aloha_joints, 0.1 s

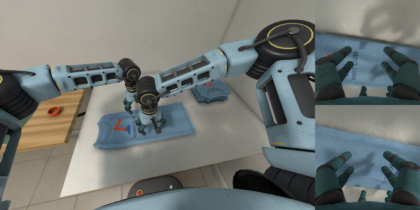R joints 115 20 -113 115 -74 68 164, 360 -23 842, 0 0 -100, -23 97 0, 64, tips 19 -40 131, 19 40 131, -19 40 131, -19 -39 131. L joints 101 18 -105 87 -79 79 -12, 483 33 841, 0 0 -100, 19 -98 0, 64, tips 19 40 131, 19 -40 131, -19 -40 131, -19 40 131. Torso joints 582. Base. Camera 130 -12 1277, 63 -10 -77, -16 -99 0
[1.769, 0.321, -1.840, 1.526, -1.372, 1.375, -0.217, 0.57, 0.019, 0.040, 0.131, 0.019, -0.040, 0.131, -0.019, -0.040, 0.131, -0.019, 0.040, 0.131, 2.000, 0.349, -1.980, 2.014, -1.297, 1.186, 2.871, 0.57, 0.019, -0.040, 0.131, 0.019, 0.040, 0.131, -0.019, 0.040, 0.131, -0.019, -0.039, 0.131, 0.582, 0.000, 0.000, 0.000]

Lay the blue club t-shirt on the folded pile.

[1.748, 0.283, -1.838, 1.507, -1.384, 1.366, -0.290, 0.57, 0.019, 0.040, 0.131, 0.019, -0.040, 0.131, -0.019, -0.040, 0.131, -0.019, 0.040, 0.131, 2.024, 0.259, -2.009, 2.001, -1.263, 1.126, 3.019, 0.57, 0.019, -0.040, 0.132, 0.019, 0.040, 0.131, -0.019, 0.040, 0.131, -0.019, -0.040, 0.131, 0.582, 0.000, 0.000, 0.000]
